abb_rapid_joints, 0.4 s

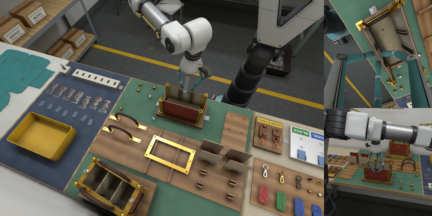R joints 67 71 -79 133 -105 87 -69, 315 -236 99, 2 0 -100, 65 -76 2, 22, tips 0 -17 200, 15 9 199, -14 9 199. Torso joints 393. Base. Camera 773 -84 740, -44 -28 -86, -49 87 -4
MoveAbsJ [67.1,71.5,-78.7,133.1,-104.7,86.6,-69.5], vmax, fine, tool0;
g_MoveTo 21.9;
Set_thumb [0.0,-17.5,199.7];
Set_index [15.5,8.6,199.3];
Set_middle [-14.5,8.7,199.2];
Set_torso [393.2];
Set_base [0.0,0.0,0.0];

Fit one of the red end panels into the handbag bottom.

MoveAbsJ [71.8,68.5,-73.6,132.5,-97.5,93.5,-47.3], vmax, fine, tool0;
g_MoveTo 22.7;
Set_index [15.4,8.4,199.3];
Set_middle [-14.8,8.7,199.1];
Set_base [0.0,0.1,0.0];
